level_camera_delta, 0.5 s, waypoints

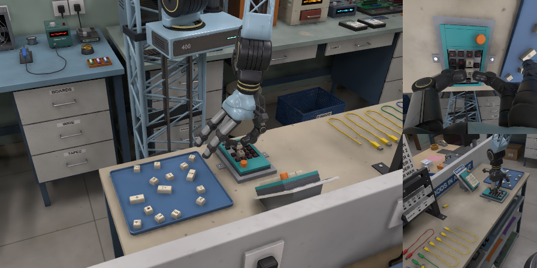R 116 634 920, -8 100 -3, -92 -9 -38, 10, tips 0 -19 158, 30 116 164, 0 15 160, -30 115 164. Camera 686, 1 55 84, 100 -1 0

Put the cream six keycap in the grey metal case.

R500511500500500500503t500498500i500500500m500502500r500500500
